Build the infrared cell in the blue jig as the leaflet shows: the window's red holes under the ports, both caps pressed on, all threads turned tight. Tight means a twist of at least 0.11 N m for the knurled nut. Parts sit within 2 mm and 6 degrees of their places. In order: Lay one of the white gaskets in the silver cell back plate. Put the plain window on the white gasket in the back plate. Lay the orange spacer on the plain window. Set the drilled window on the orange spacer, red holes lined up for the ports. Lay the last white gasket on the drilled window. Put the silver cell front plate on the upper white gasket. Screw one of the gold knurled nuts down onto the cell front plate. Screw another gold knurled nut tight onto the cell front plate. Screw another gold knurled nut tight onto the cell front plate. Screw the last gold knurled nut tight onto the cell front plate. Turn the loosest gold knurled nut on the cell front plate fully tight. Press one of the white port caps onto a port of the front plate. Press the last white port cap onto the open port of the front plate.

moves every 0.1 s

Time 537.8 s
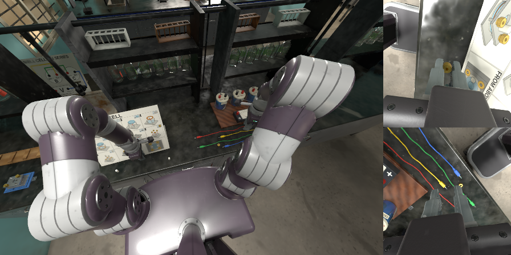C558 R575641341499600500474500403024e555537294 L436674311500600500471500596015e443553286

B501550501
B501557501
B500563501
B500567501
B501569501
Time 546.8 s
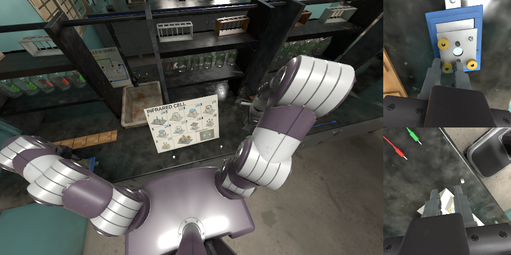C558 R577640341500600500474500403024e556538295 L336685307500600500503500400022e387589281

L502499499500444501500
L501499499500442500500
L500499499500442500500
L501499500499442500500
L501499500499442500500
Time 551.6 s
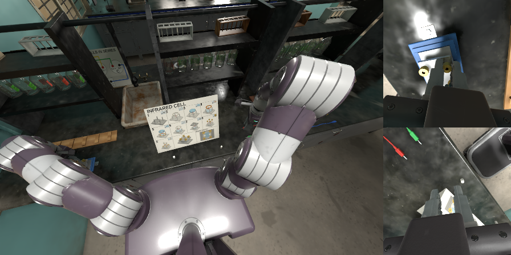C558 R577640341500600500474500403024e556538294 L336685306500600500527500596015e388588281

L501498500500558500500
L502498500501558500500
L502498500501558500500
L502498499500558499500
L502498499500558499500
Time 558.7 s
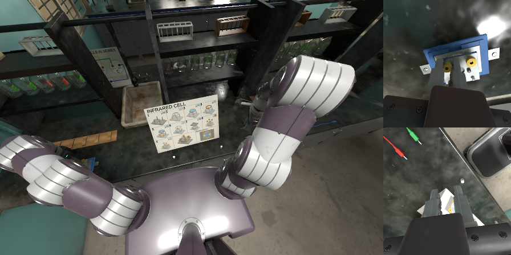C558 R577640341500600500474500403024e556538294 L336685306500600500596500471014e387588281

L502499499501558500500
L502499499500558500500
L502498499500557500500
L502498499501557499500
L502499499501558499500
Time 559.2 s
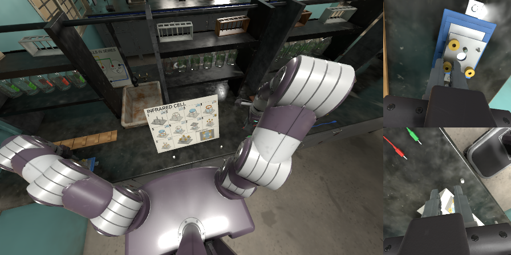C558 R577640341500600500474500403024e556538294 L336685306500600500522500403014e388588281

L501499499501554500510
L501499499500535500509
hold
L501498500500502500500
L501498500501496500500
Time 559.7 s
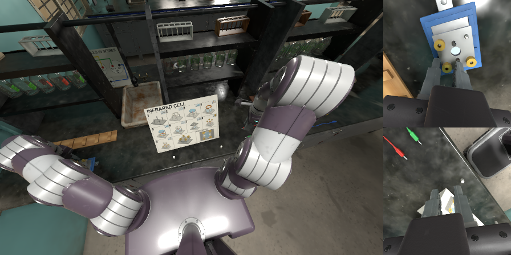C558 R577640341500600500474500403024e556538295 L336685306500600500481500402023e387589281

L501499499500476501500
L501499499500455501500
L501498499500444500500
L501498499500442500500
L501499499499442500500
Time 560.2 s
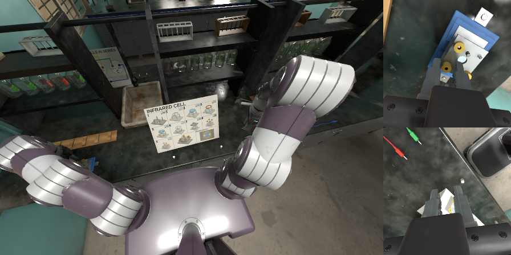C558 R577640341500600500474500403024e556538295 L336685306500600500562500421023e387588281

L501499499499442500500
L501498500499442500500
L501498499499442501500
L501499499499442501500
L501499499500442500500
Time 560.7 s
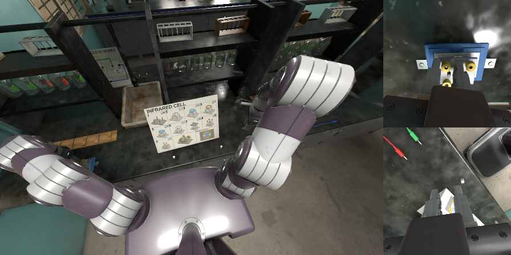C558 R577640341500600500474500403024e556538295 L336685306500600499599500515023e387588281

L501499499500443500500
L501499499500443500500
L501499499499442501500
L501498499499442501500
L501498500500442500500
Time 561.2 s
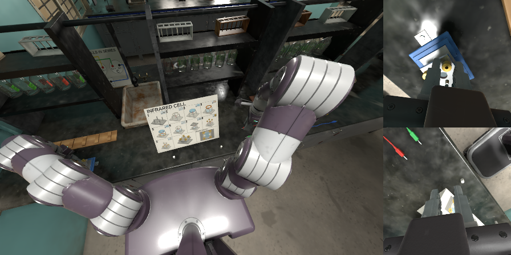C558 R577640341500600500474500403024e556538295 L336685306500600499536501593023e387588281

L501499500500442500500
L501499499500442500500
L501499499500442501500
L501498499500442501500
L501498499499442500500
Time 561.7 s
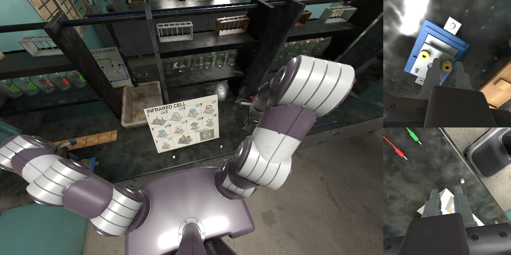C558 R577640341500600500474500403024e556538295 L336685306500600500436500577023e387588281

L501498499499442500500
L501499499500442501500
L501499499500442501500
L501499499500442501500
L500499500499443500500
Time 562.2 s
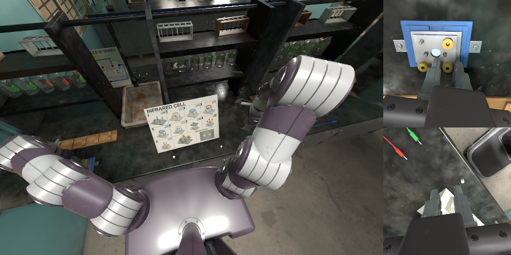C558 R577640341500600500474500403024e556538295 L336685306500600500402500482023e387588281

L501499500499447500487
L501498499500466501500
L501498499500487501500
L502499499500498500500
hold
L502499499500500500495
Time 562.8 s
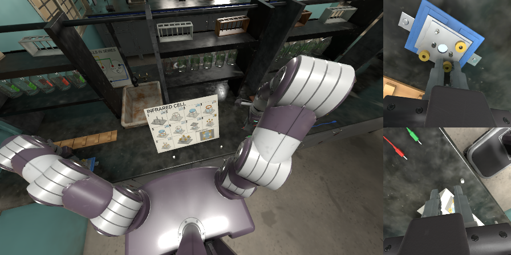C558 R577640341500600500474500403024e556538294 L336685306500600500417500444015e387588281

hold
hold
L502499499500524499500
L502499499501547499500
L502499499501557499500
L502499499501558500500
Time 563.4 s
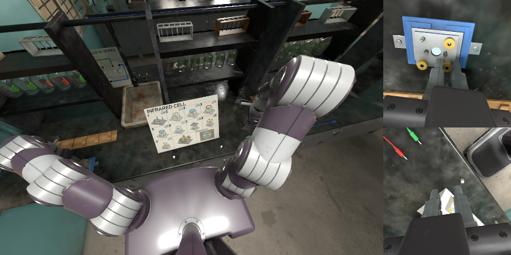C558 R577640341500600500474500403024e556538294 L336685306500600500400500494015e387588281

L502499499500558500500
L502499499500558499500
L502499499500558499500
L502499499500558499500
L502499499500558499500
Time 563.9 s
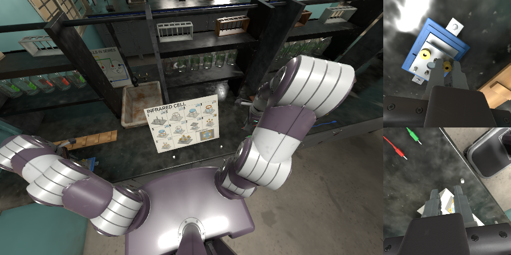C558 R577640341500600500474500403024e556538295 L336685306500600500446500584015e388588281

L502499499500558499500
L502499499500558499500
L502499499501558499500
L502499499501558499500
L502499499501557500500
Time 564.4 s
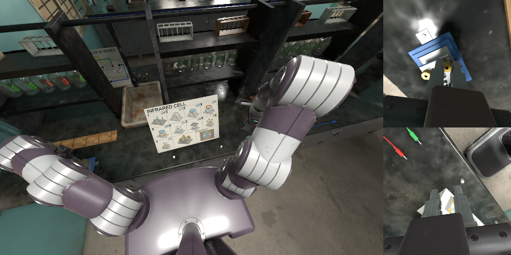C558 R577640341500600500474500403024e556538295 L336685306500600500547500588014e387588281

L502498499500558500500
L502498499500558500500
L502498499500558499500
L502498500501558499500
L502498500501558499500
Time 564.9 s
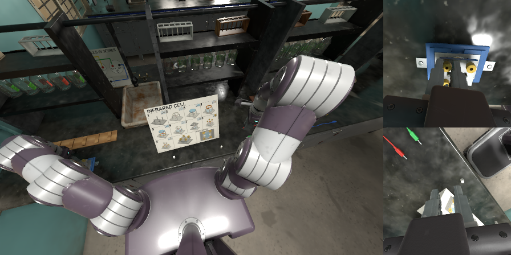C558 R577640341500600500474500403024e556538294 L336685306500600500600500502014e388588281

L502499500501558500500
L502499499501558500500
L502499499501558500500
L502498499500558500500
L502498499500558500500
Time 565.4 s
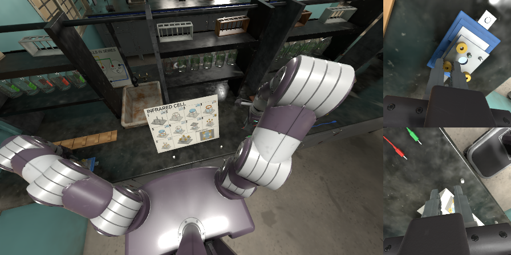C558 R577640341500600500474500403024e556538295 L336685306500600500551500414014e387588281

L502498499500558499500
L502498499501554499510
L502498499501534500508
L502498499500513500500
L501499500500502500500
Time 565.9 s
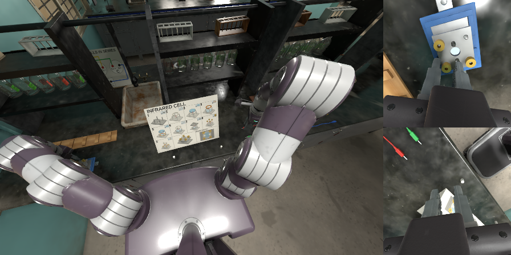C558 R577640341500600500474500403024e555538295 L336685306500600500481500402022e387588281

L500499500500496500500
L500499500500476500500
L500499499500455501500
L501499499500444501500
L501498499499442500500
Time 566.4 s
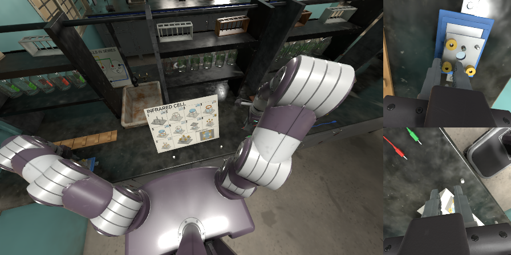C558 R577640341500600500474500403024e556538295 L336685306500600500534500406022e387588281

L501498499499442500500
L501499499499442501500
L501499499500442501500
L501499499500442500500
L501498499500442500500
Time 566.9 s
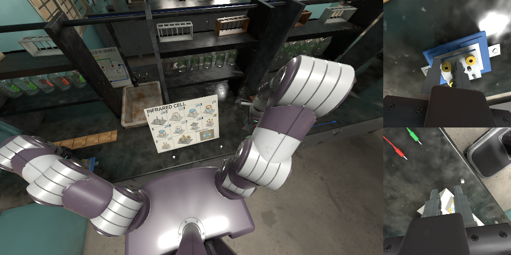C558 R577640341500600500474500403024e556538295 L336685306500600500599500483022e387588281

L501498499499442500500
L501499499499442500500
L501499500500442500500
L501499500500442501500
L501499499499442501500
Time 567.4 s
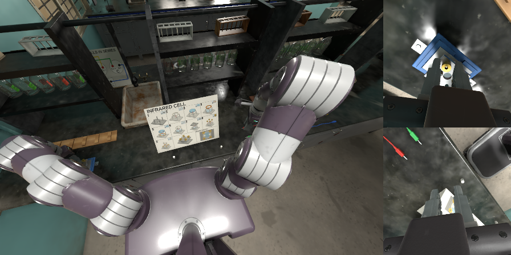C558 R577640341500600500474500403024e556538295 L336685307500600500563500578022e387588281

L501499499499443500500
L501498499500443500500
L501499499500442501500
L501499499500442501500
L501499499500442500500
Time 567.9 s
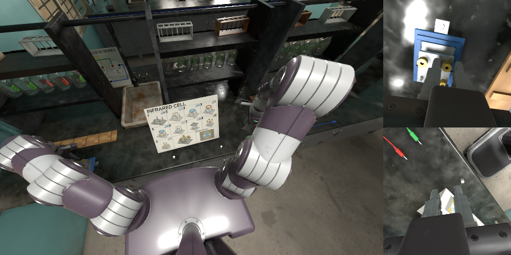C558 R577640341500600500474500403024e556538295 L336685306500600500463500593022e387588281

L501498499500442500500
L501498499500442500500
L501499499499442501500
L501499499499442501500
L501499500500442501500
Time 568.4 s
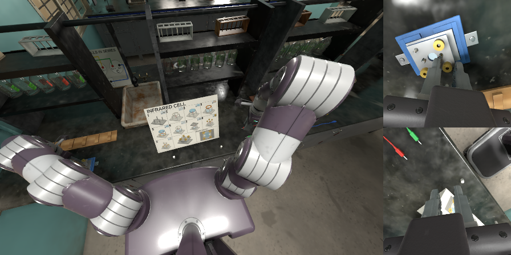C558 R577640341500600500474500403024e556538295 L336685306500600499401500513022e387588281

L501499500500442501500
L501499499500446500477
L501498499500466500500
L501498499500487500500
hold
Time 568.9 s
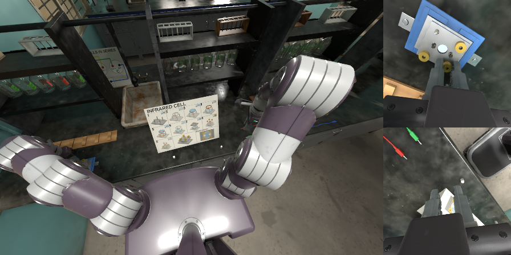C558 R577640341500600500474500403024e556538295 L336685306500600500417500444015e387588281

hold
hold
L502498499500522500500
L502498499500544500500
L502498499500554500500
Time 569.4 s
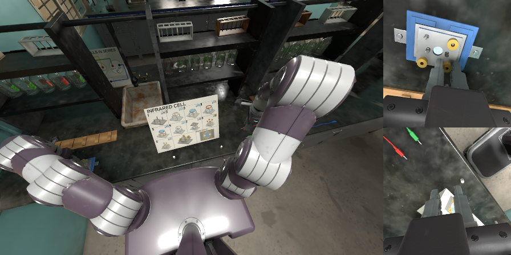C558 R577640341500600500474500403024e556538294 L336685306500600500402500481015e388588281

L502498499501554500500
L502498499501554499500
L502498499500554499500
L502498499500554500500
L502498499501554500500
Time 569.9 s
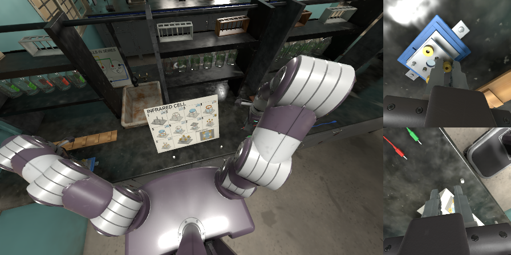C558 R577640341500600500474500403024e556538294 L336685306499600500430500571015e388588281

L502498499501554499500
L502498499500554499500
L502498499500554499500
L502498499500554500500
L502498499500554500500
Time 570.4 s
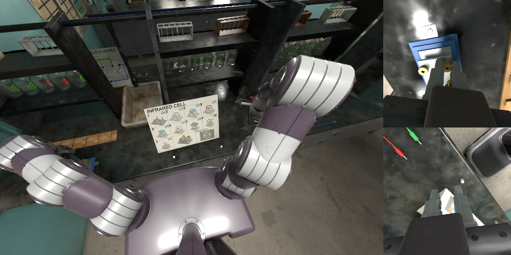C558 R577640341500600500474500403024e556538294 L336685306499600500521500598014e388588281

L502498499500554499500
L502498499500554499500
L502498499501553499500
L502498499501553500500
L502498499501554500500
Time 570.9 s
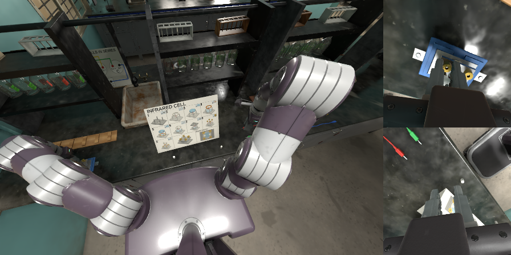C558 R577640341500600500474500403024e556538294 L336685306500600500593500537014e387588281

L502498499500554499500
L502498499500554499500
L502498500500554499500
L502498499501552499500
L502498499501540500500
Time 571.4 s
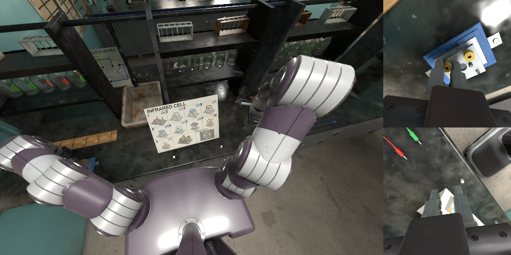C558 R577640341500600500474500403024e556538294 L336685306500600500584500446015e387588281

L501498499500490500500
L501498500499475500500
L501498500
hold
hold
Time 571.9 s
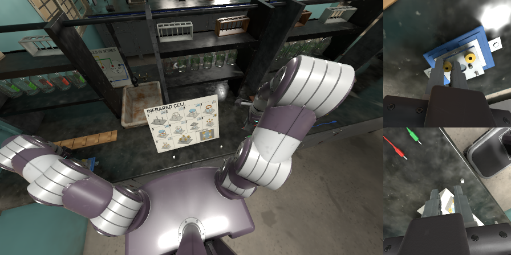C558 R577640341500600500474500403024e556538295 L336685306500600499592500461014e387588281

L502498499500513500500
L502498499501526500500
L502498499501530499500
L501498499500526499500
L501499499500519500500
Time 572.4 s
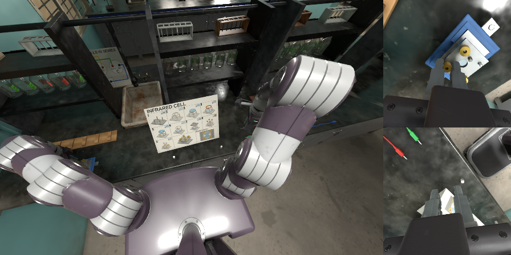C558 R577640341500600500474500403024e556538294 L336685306500600500569500427014e387588281

L501499499501514500500
L501499499501509500500
L501499499500506500500
hold
hold
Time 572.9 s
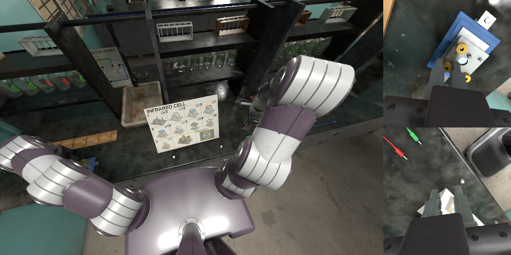C558 R577640341500600500474500403024e556538295 L336685306500600500559500419014e387588281

L501499499500501500500
hold
L501499499500503500500
L501499499500508500500
L501499499500511500500
L501499499500510500500
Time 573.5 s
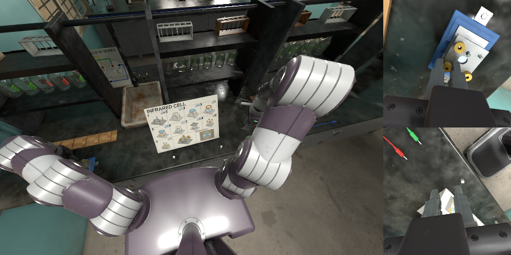C558 R577640341500600500474500403024e556538295 L336685306500600500550500413014e387588281

L501499499500508500500
L501499499500506500500
hold
hold
L501499499500501500500
hold
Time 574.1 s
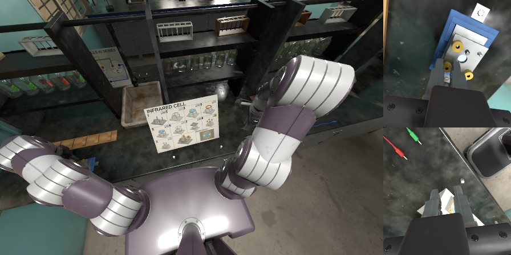C558 R577640341500600500474500403024e556538295 L336685306500600500544500410014e387588281

L501499500500503500500
L501499500500508500500
L501499499500511500500
L501499499500510500500
L501499499500508500500
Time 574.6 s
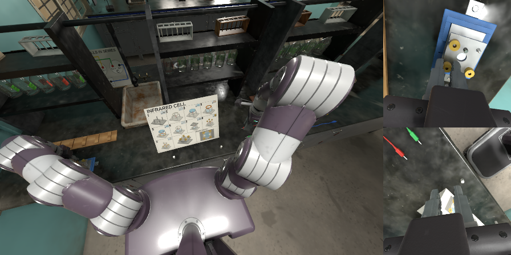C558 R577640341500600500474500403024e556538295 L336685306500600500532500405014e387588281

L501499499500506500500
L501499500500504500500
hold
hold
R507505501500499500516 L501499500500501500510
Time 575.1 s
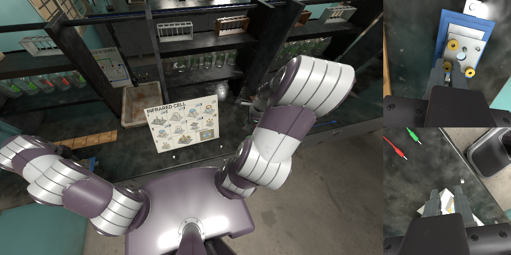C558 R577640341500600500474500403025e556538295 L336685307500600500528500404015e387589281

R516511503 L501497499
R529521507500498500500 L501490499
R540529511500496500500 L504482501
R547534512500495499500 L518476506
R550537512501495499500 L535474511
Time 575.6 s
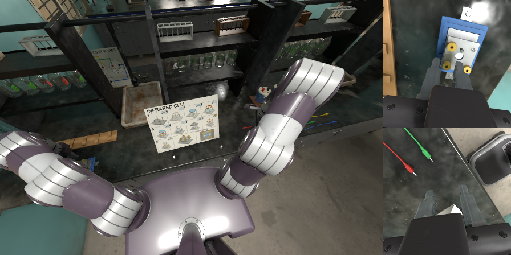C558 R594654347499600500480499402040e567545306 L341678308500600500527500404024e390583281

R551538512501496499500 L546476514
R552538513500496499500 L549479515
R551537513500495499500 L539485512
R549537513501495498500 L526491508
R547535513501495498500 L513496503
